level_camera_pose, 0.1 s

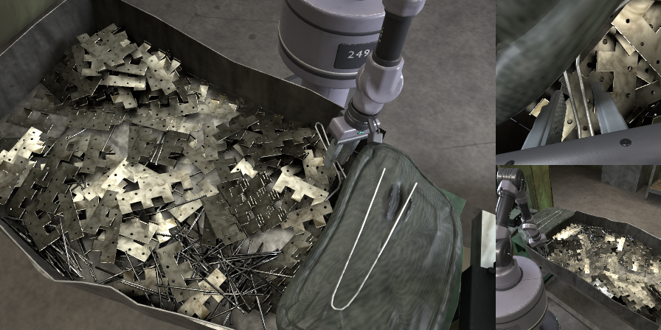R 227 1004 624, -20 97 -13, -88 -23 -41, 33. Camera 1042, 1 86 52, 100 -1 0
R557751406480597487412477459033

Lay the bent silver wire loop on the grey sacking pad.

R557751406481597487412477459003
